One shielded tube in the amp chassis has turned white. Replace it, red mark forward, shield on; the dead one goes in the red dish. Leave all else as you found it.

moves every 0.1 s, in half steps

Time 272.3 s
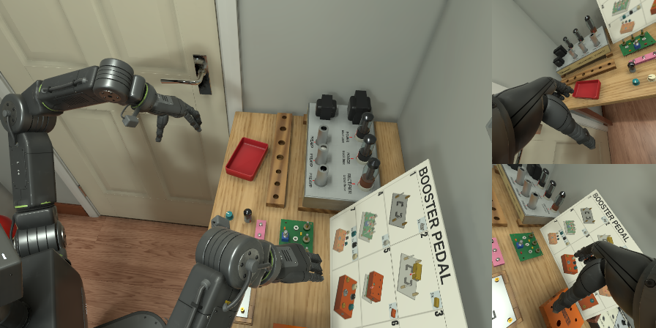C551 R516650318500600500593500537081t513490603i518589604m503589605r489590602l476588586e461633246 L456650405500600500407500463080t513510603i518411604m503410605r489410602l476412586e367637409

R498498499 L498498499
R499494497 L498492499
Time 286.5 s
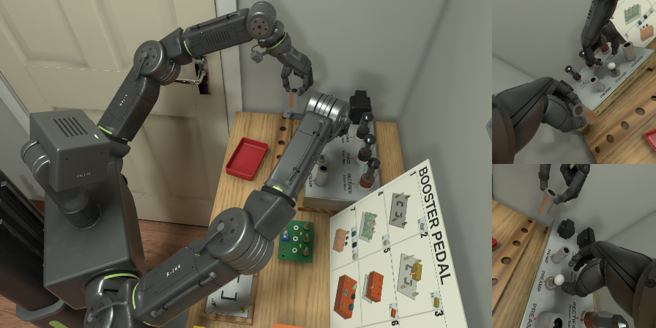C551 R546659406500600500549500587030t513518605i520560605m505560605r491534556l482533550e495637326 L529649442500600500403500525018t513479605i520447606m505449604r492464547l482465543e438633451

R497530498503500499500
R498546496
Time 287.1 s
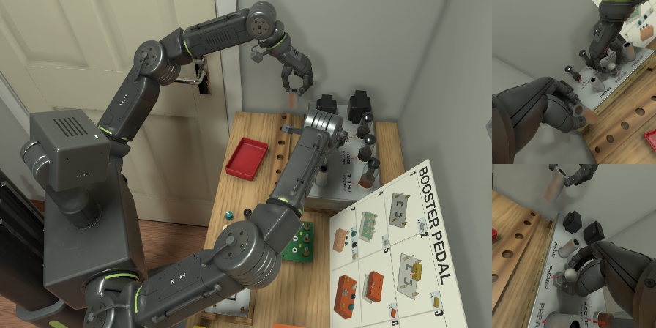C551 R545670406500600501549499587030t513518605i520560605m505560605r491534556l482533550e498640321 L529649442500600500403500525018t513479605i520447606m505449604r492464547l482465543e438633451

Re502502501
hold
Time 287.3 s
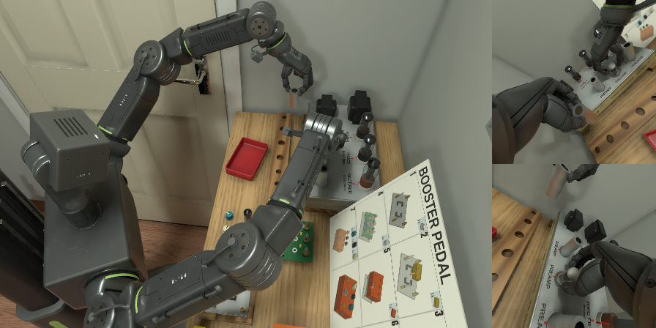C551 R546672406500600501549499587030t513518605i520560605m505560605r491534556l482533550e499641321 L529649442500600500403500525018t513479605i520447606m505449604r492464547l482465543e438633451

Rt500504500i500497500m500497500
R497498498t500506500i500495500m500495500
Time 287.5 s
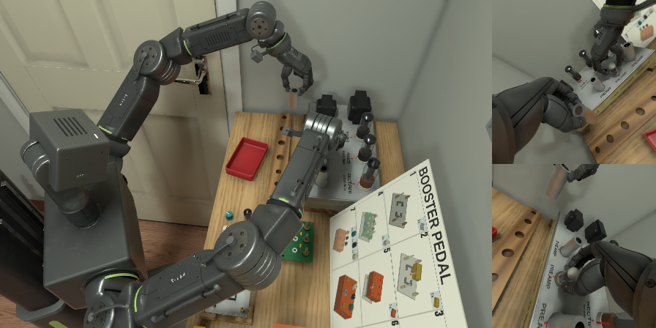C551 R545671406500600501549499587026t513520605i520559605m505559605r491534556l482533550e498640321 L529649442500600500403500525018t513479605i520447606m505449604r492464547l482465543e438633451

Rt500506500i500495500m500495500
Rt500505500i500495500m500495500
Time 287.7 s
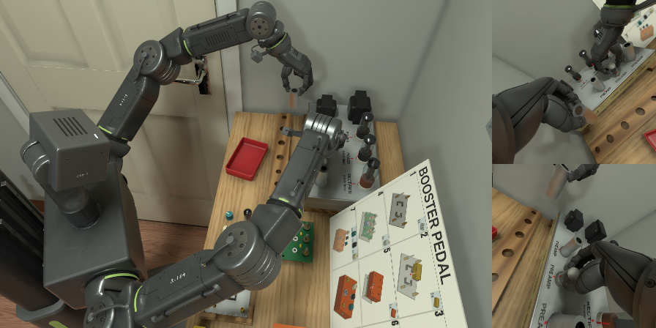C551 R545671406500600501549499587020t513523605i520556605m505555605r491534556l482533550e498640321 L529649442500600500403500525018t513479605i520447606m505449604r492464547l482465543e438633451

Ri500495500m500495500
Rt500500499i500495500m500495500
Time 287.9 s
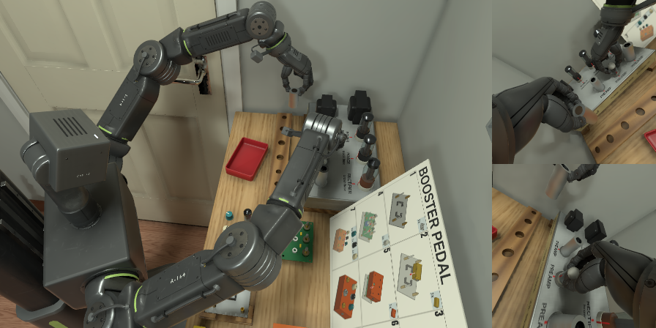C551 R545671406500600501549499587017t513524605i520553606m505553606r491534556l482533550e498640321 L529649442500600500403500525018t513479605i520447606m505449604r492464547l482465543e438633451

Rm500499500
Rt501513496i499495498m500496497r500500499l501500499
